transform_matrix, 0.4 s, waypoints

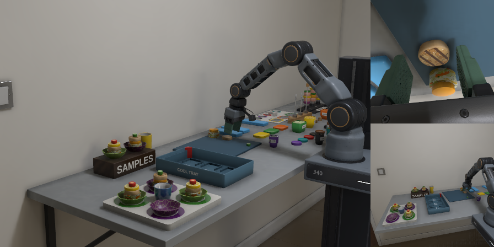R -10 -547 61, 0 -20 -98, 100 -1 1, 55. Base. Camera 1871 625 609, -77 -59 -23, -61 79 1
matrix: 0.006 1.000 0.004 -0.010 0.980 -0.005 -0.197 -0.547 -0.197 0.005 -0.980 0.061; gripper: 0.055
base: 0.000 0.000 0.000

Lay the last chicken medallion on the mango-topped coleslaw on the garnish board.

matrix: 0.006 1.000 0.004 -0.009 0.981 -0.006 -0.195 -0.573 -0.195 0.005 -0.981 0.044
